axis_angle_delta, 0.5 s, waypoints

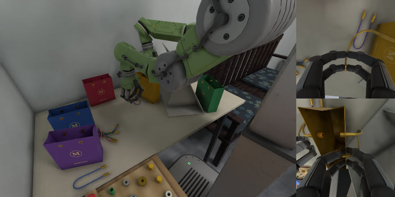R 417 -17 140, -31 0 -95, 1 -100 0, 0, tips 18 -6 146, 18 6 146, -18 6 146, -18 -6 146. L 420 136 63, 1 -6 -100, 7 -100 6, 0, tips 19 9 130, 18 -5 131, -18 -9 130, -18 9 130. Base. Camera -81 477 509, 60 -54 -59, -67 -74 -2

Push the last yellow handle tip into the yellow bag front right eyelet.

right position: 0.0 0.0 0.0; gripper: 0.1; thumb: 0.0 1.4 -0.8; index: 0.0 -2.1 -1.2; middle: 0.0 -2.1 -1.2; ring: 0.0 2.1 -1.2
left position: -0.3 -1.3 3.3; rotation: -0.07 -0.04 1.00 47.4; thumb: 0.0 -1.0 -0.6; index: 0.0 1.5 -1.0; middle: 0.0 1.5 -0.9; ring: 0.0 -1.5 -0.9
base: 0.0 0.0 0.0
